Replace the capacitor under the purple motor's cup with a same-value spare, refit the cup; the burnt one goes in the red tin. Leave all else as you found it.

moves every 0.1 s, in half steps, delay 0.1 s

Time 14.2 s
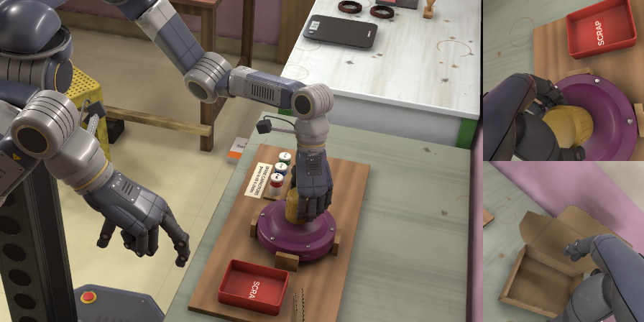C537 R472678433500600500598500482096t515488623i524605624m506606625r490540566l479539560e397685446 L541746542489594532472467590055t517488624i521418625m503418625r488426622l472424610e488706602

L506498508503386500500
L505498510504384501500
L503498511503384503500t498472495
L502498513503386503500
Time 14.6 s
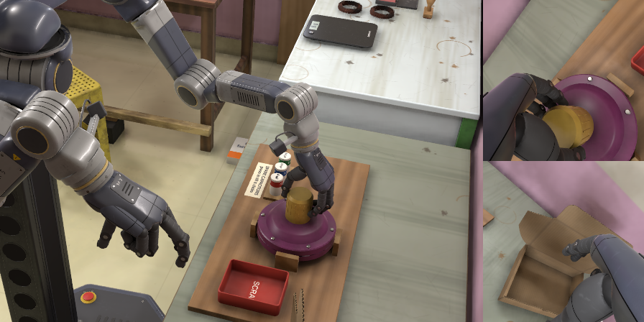C537 R472678433500600500598500482096t515488623i524605624m506606625r490540566l479539560e397684446 L542746542469594512413467537055t518488624i521418625m504418625r488426622l472424610e482710601

L501498514502386504500
L499498513502384504500
L496498513502384504500t497469494
L493498513502386504500
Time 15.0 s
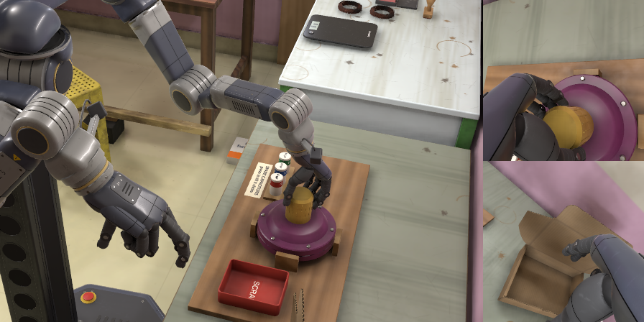C537 R472678433500600500598500482096t515488623i524605624m506606625r490540566l479539560e397684446 L542746542471594484416467457055t517489624i521419625m504418625r488426622l472424610e481709594

L492496512499386504500t497467493m501513497e511476461
L489496512499386504500e513474463
L488496510499386504500
L488496508497392503500
